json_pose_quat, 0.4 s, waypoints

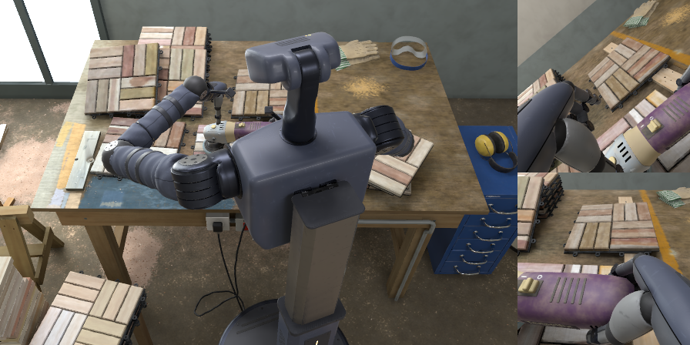R 532 -122 136, 34 48 -81, 80 -60 -2, 41, tips 9 9 126, 20 71 126, 4 59 127, -12 58 122, -27 61 109. L 586 9 254, 3 -17 -98, -80 58 -13, 71, tips 15 12 123, 15 -104 124, 6 -43 75, -10 -40 66, -22 -39 60. Base. Camera -650 367 1380, 62 -24 -75, -36 -93 1
{"right": {"position": [0.532, -0.122, 0.136], "rotation": [0.147, -0.852, -0.423, -0.271], "gripper": 0.041, "thumb": [0.009, 0.009, 0.126], "index": [0.020, 0.071, 0.126], "middle": [0.004, 0.059, 0.127], "ring": [-0.012, 0.058, 0.122], "little": [-0.027, 0.061, 0.109]}, "left": {"position": [0.586, 0.009, 0.254], "rotation": [0.025, 0.451, -0.888, 0.085], "gripper": 0.071, "thumb": [0.015, 0.012, 0.123], "index": [0.015, -0.104, 0.124], "middle": [0.006, -0.043, 0.075], "ring": [-0.010, -0.040, 0.066], "little": [-0.022, -0.039, 0.060]}, "base": [0.000, 0.000, 0.000]}

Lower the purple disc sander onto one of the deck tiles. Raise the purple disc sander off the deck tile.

{"right": {"position": [0.531, -0.122, 0.140], "rotation": [0.161, -0.847, -0.420, -0.283], "gripper": 0.025, "thumb": [0.018, 0.030, 0.126], "index": [0.021, 0.053, 0.121], "middle": [0.005, 0.048, 0.122], "little": [-0.028, 0.061, 0.109]}, "left": {"position": [0.585, 0.009, 0.254], "rotation": [0.027, 0.451, -0.888, 0.085], "thumb": [0.015, 0.013, 0.123], "index": [0.016, -0.105, 0.124], "middle": [0.006, -0.044, 0.075], "ring": [-0.010, -0.040, 0.067], "little": [-0.021, -0.039, 0.060]}, "base": [0.000, 0.000, -0.001]}
